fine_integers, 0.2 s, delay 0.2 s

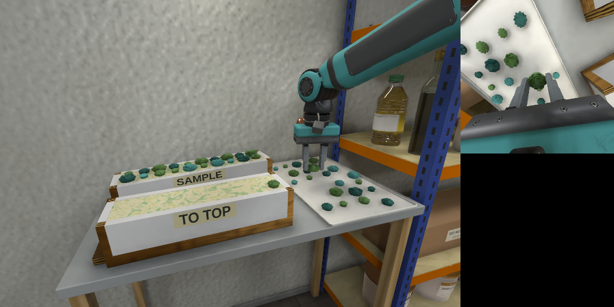R 719 147 76, 0 0 -100, 30 95 0, 34. Camera 184 507 334, 92 -20 -33, -23 -97 -5
71920,14725,7561,-4767,-31046,62,3375

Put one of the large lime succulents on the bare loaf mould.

68180,24225,12555,-6577,-30750,-19,3121
